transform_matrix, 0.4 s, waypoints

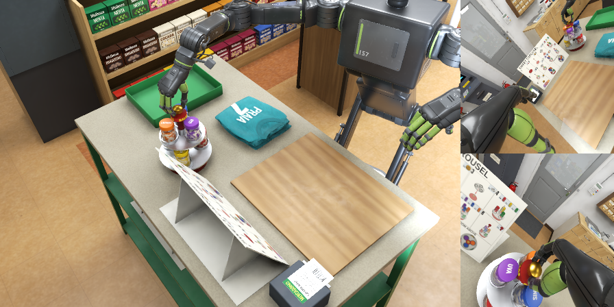R 617 -440 1064, 1 0 -100, 98 -19 1, 27, tips 15 26 124, 24 68 125, 6 67 125, -10 40 66, -22 39 60. L 466 270 1202, -1 0 -100, -77 64 1, 96, tips 15 12 123, 21 -106 124, 4 -106 125, -13 -107 122, -28 -104 102. Base. Camera 1328 368 1955, -53 -44 -73, -60 80 -6
right matrix: 0.189 0.982 0.008 0.617 0.982 -0.189 0.000 -0.440 0.002 0.008 -1.000 1.064; gripper: 0.027; thumb: 0.015 0.026 0.124; index: 0.024 0.068 0.125; middle: 0.006 0.067 0.125; ring: -0.010 0.040 0.066; little: -0.022 0.039 0.060
left matrix: -0.641 -0.767 -0.006 0.466 -0.767 0.641 0.002 0.270 0.002 0.006 -1.000 1.202; gripper: 0.096; thumb: 0.015 0.012 0.123; index: 0.021 -0.106 0.124; middle: 0.004 -0.106 0.125; ring: -0.013 -0.107 0.122; little: -0.028 -0.104 0.102
base: 0.000 0.000 0.000

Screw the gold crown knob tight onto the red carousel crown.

right matrix: 0.137 0.990 0.011 0.617 0.990 -0.138 0.009 -0.439 0.010 0.010 -1.000 1.064; gripper: 0.010; thumb: 0.015 0.038 0.122; index: 0.023 0.065 0.124; middle: 0.006 0.064 0.124; ring: -0.010 0.040 0.064; little: -0.020 0.039 0.056
left matrix: -0.641 -0.767 -0.006 0.466 -0.767 0.641 0.001 0.270 0.003 0.005 -1.000 1.202
